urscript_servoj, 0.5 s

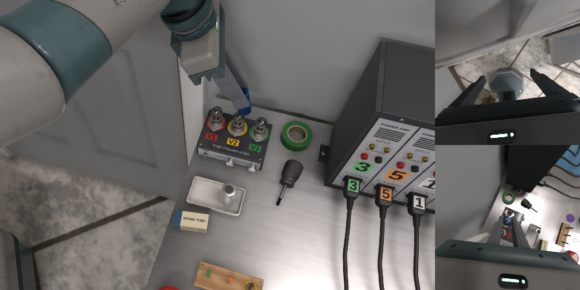R joints 36 60 -45 70 43 -70 75, 602 -724 145, 17 -40 -90, -91 -41 1, 24. L joints 65 3 -71 98 -114 109 -93, 515 -90 304, 0 0 -100, 0 -100 0, 128. Torso joints 887. Camera 225 -840 652, 46 19 -87, 42 -91 3
servoj([0.6293, 1.0447, -0.7834, 1.2149, 0.7514, -1.2143, 1.3035]) # right
rq_move(207) # right
servoj([1.1292, 0.0568, -1.2441, 1.7176, -1.9900, 1.9032, -1.6255]) # left
rq_move(0) # left
set_torso([0.887])

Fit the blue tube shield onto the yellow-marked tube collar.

servoj([0.7031, 0.9833, -0.7527, 0.9934, 0.9362, -1.2440, 1.0653]) # right
rq_move(255) # right
